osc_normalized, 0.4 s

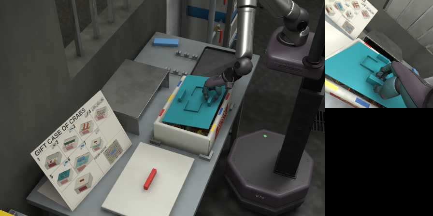R 317 418 182, 0 2 -100, 100 -1 0, 9, tips 15 35 124, 25 59 125, 6 59 125, -10 43 56, -22 42 51. Base. Camera -12 1779 1429, 28 -67 -69, -92 -39 0

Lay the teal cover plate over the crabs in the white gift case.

[0.021, 0.012, -0.166, 0.037, -0.001, -0.001, 1.00, 0.000, 0.000, 0.000, 0.000, 0.000, 0.000, 0.000, 0.000, 0.000, 0.000, 0.000, 0.000, 0.000, 0.000, 0.000, 0.000, 0.000, 0.000]
